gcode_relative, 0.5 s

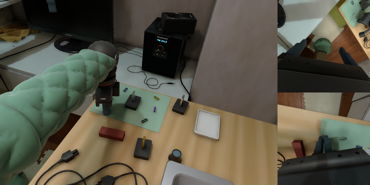R 756 -128 14, 0 0 -100, 19 98 0, 7. L 630 121 292, 0 0 -100, 0 -100 0, 110. Camera 727 -604 516, 21 72 -66, 97 -23 5

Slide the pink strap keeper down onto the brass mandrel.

T1 G91 G1 X-0.7 Y1.4 Z0.2 A0.0 B0.0 C0.0 S0.2
T2 G91 G1 X0.0 Y-0.1 Z0.0
